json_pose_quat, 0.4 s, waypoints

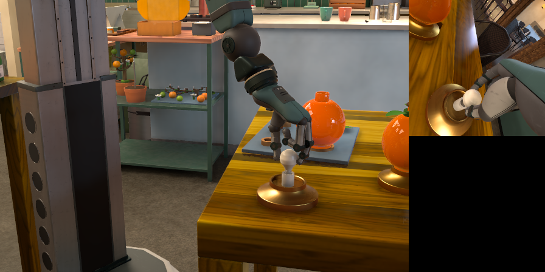R 701 0 91, 0 0 -100, 100 -2 0, 16, tips 10 25 125, 21 67 125, 6 45 69. Camera 1203 -741 409, -67 68 -30, 71 70 -1
{"arm": {"position": [0.701, 0.000, 0.091], "rotation": [0.002, 0.714, 0.700, 0.000], "gripper": 0.016, "thumb": [0.010, 0.025, 0.125], "index": [0.021, 0.067, 0.125], "middle": [0.006, 0.045, 0.069]}}

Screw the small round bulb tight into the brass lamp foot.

{"arm": {"position": [0.700, 0.000, 0.092], "gripper": 0.019, "thumb": [0.018, 0.021, 0.124], "index": [0.014, 0.071, 0.125]}}
